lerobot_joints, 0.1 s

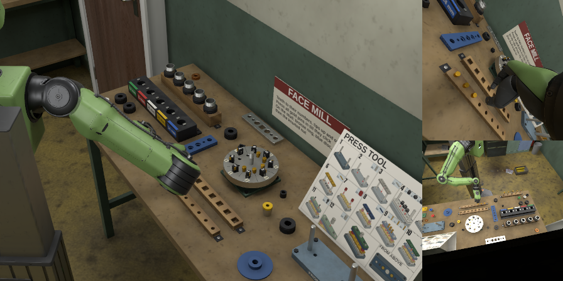R joints -38 57 135 -94 75, 254 -421 897, -23 -28 -93, 72 -69 3, 12, tips 15 28 124, 15 66 125, 6 43 74, -10 40 66. Torso joints 764. Base. Camera -1043 -579 2063, 78 3 -62, 4 -100 -1
{"j1.pos": -38.0, "j2.pos": 56.7, "j3.pos": 134.7, "j4.pos": -94.5, "j5.pos": 74.8, "grip.pos": 12, "thumb_x.pos": 15.0, "thumb_y.pos": 27.7, "thumb_z.pos": 124.2, "index_x.pos": 15.3, "index_y.pos": 66.0, "index_z.pos": 125.1, "middle_x.pos": 5.9, "middle_y.pos": 43.1, "middle_z.pos": 74.1, "ring_x.pos": -9.8, "ring_y.pos": 40.1, "ring_z.pos": 65.9, "t1.pos": 763.5, "forward.pos": 0.0, "left.pos": 0.0, "turn_left.pos": 0.0}

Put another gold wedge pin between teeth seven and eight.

{"j1.pos": -38.0, "j2.pos": 56.8, "j3.pos": 135.2, "j4.pos": -95.2, "j5.pos": 74.8, "grip.pos": 12, "thumb_x.pos": 14.8, "thumb_y.pos": 27.5, "thumb_z.pos": 124.2, "index_x.pos": 14.8, "index_y.pos": 65.8, "index_z.pos": 124.9, "middle_x.pos": 5.7, "middle_y.pos": 42.9, "middle_z.pos": 73.8, "ring_x.pos": -9.8, "ring_y.pos": 40.3, "ring_z.pos": 65.5, "t1.pos": 735.6, "forward.pos": 0.0, "left.pos": 0.0, "turn_left.pos": 0.0}
